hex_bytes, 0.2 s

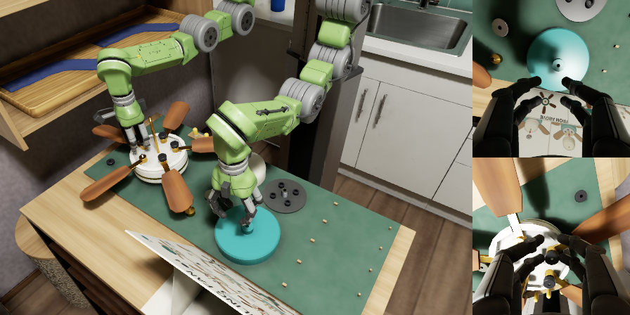R -316 677 781, 0 100 0, -54 0 84, 19, tips 18 -18 147, 18 17 147, -18 20 147, -18 -19 147. L -20 648 495, 0 100 0, 92 0 -40, 31, tips 19 23 146, 18 -24 147, -18 -23 146, -18 24 147. Base. Camera 786, -2 69 72, 100 3 0

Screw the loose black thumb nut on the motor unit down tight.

7F38467FE7F9803B92FFF80088E7C080072C7938007307A48008D17A2800800800800800800C0B800800800800800800800800800800800800800800800
